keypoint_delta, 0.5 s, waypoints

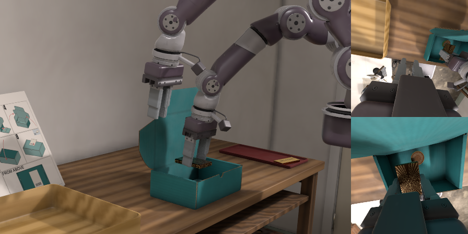R 73 394 1469, -12 99 9, 62 0 78, 55. L -33 232 1292, -12 99 10, 61 -1 80, 20. Base. Camera 503, 1 18 98, 100 -5 0

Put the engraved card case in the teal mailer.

R485500483505500506493501491 L501500500498500500498500500 B500500500
